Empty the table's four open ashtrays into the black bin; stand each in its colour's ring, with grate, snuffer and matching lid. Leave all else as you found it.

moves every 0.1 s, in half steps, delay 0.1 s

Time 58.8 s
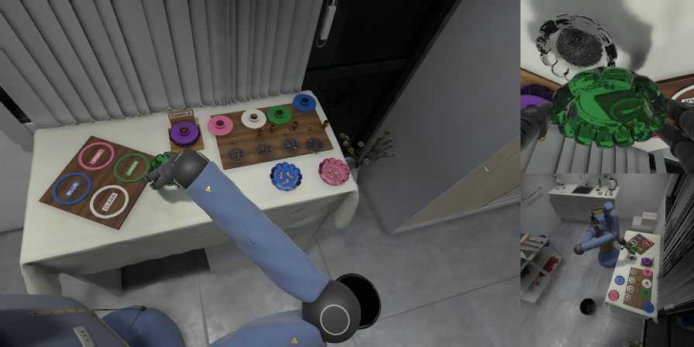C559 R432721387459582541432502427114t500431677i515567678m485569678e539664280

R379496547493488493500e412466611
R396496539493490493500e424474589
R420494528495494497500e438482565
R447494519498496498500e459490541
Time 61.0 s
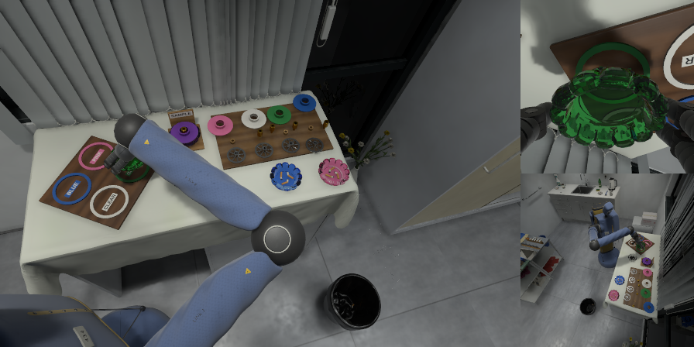C559 R400727400460587530439500421114t500431677i515566678m485569678e518661307

R475566509e495538525
R485548505
R492530500
R498516498
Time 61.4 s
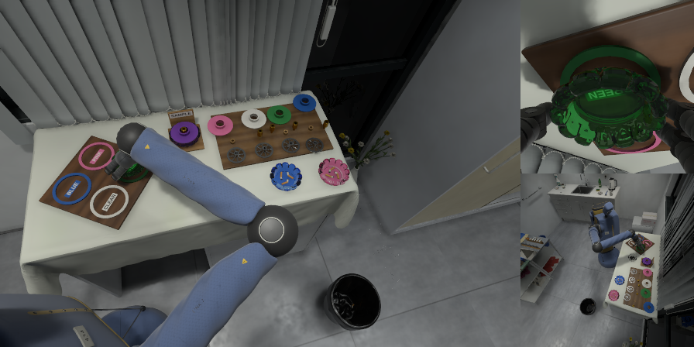C559 R396741402460587530439500421114t500431677i515566678m485569678e517667311

R498512498
R498506498
hold
hold
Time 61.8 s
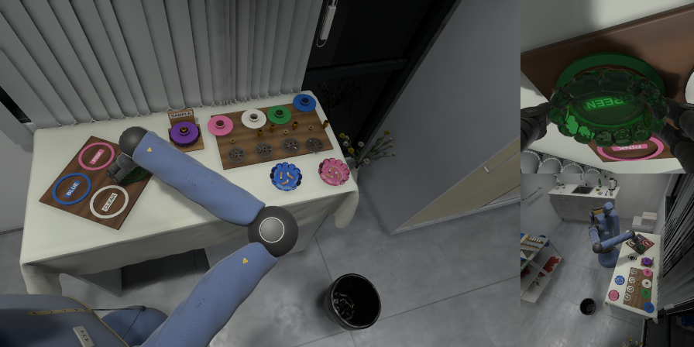C559 R396743401460587530439500421113t500431677i515566678m485568678e517668311

R498498500t500515501i500489501m500487502
Rt500507501i500495501m500494501
Rt500499500i500501500m500501500
R498496498t500498500i500502500m500502500
Rt500497500i500503500m500503500
Rt500497500i500504500m500504500
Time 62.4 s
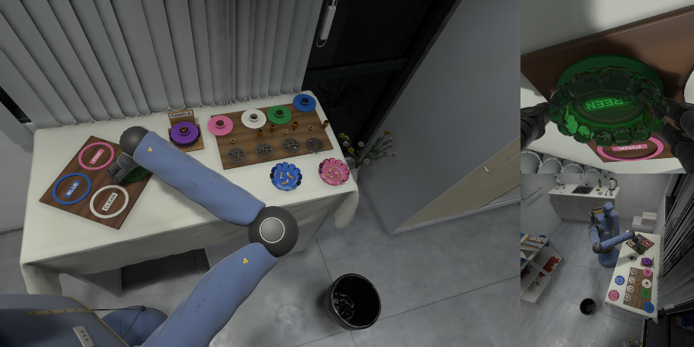C559 R397743401460587530439499421119t500428677i515568678m485570678e517668311

Rt500491500i500511500m500509500
Ri500509500m500507500
Rt500496500m500504500
R498488500
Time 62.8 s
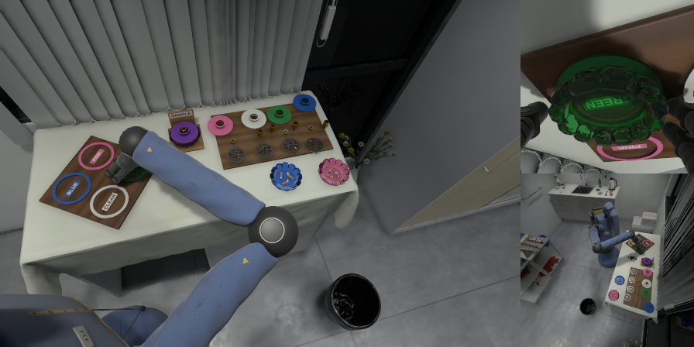C559 R397743401460587530439500421135t500420677i515577678m485578678e517668311

R498476498
R498450498
R500428498500502500500
R513424495500508500500e501454475
